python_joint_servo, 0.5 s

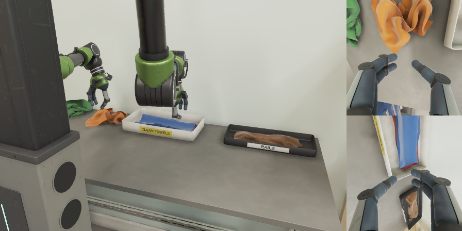R joints -14 6 91 1 -103 15, 559 -117 138, 56 0 -83, 83 0 56, 30, tips 0 -24 145, 12 22 147, -12 23 147. L joints 10 13 81 26 -101 74, 544 287 123, 6 22 -97, -14 -96 -23, 31, tips 0 25 146, 12 -23 147, -12 -23 147. Torso joints 835. Base. Camera -494 -514 566, 86 35 -37, 38 -93 0
right.servo_j([-0.248, 0.108, 1.588, 0.024, -1.793, 0.255])
right.gripper.move(0.030)
right.move_thumb(0.000, -0.024, 0.145)
right.move_index(0.012, 0.022, 0.147)
right.move_middle(-0.012, 0.023, 0.147)
left.servo_j([0.183, 0.226, 1.419, 0.459, -1.762, 1.288])
left.gripper.move(0.031)
left.move_thumb(0.000, 0.025, 0.146)
left.move_index(0.012, -0.023, 0.147)
left.move_middle(-0.012, -0.023, 0.147)
torso.move(0.835)
base.move(0.000, 0.000, 0.000)

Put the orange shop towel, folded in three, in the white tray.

right.move_index(0.012, 0.022, 0.146)
right.move_middle(-0.012, 0.022, 0.147)
left.servo_j([0.293, 0.270, 1.295, 0.564, -1.591, 1.511])
left.move_thumb(0.000, 0.024, 0.146)
